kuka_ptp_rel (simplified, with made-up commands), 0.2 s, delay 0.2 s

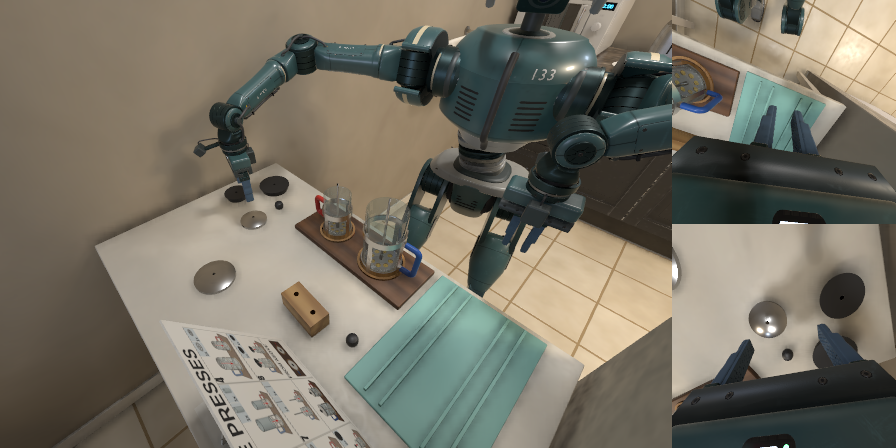R joints 99 76 -115 79 -84 75 31, 432 -535 901, 0 1 -100, -48 -87 -1, 90. L joints 126 38 -124 126 -71 67 -107, 348 141 1000, -1 0 -100, 4 100 0, 22. Torso joints 404. Base. Camera 873 79 1424, -60 -41 -68, -56 83 0

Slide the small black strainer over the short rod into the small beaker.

R: PTP_REL {A1 -3.15, A2 -0.03, A3 -0.16, A4 -6.86, A5 2.69, A6 -2.12, A7 -9.16}
L: PTP_REL {A1 0.00, A2 0.05, A3 -0.03, A4 0.05, A5 -0.05, A6 -0.03, A7 0.01}
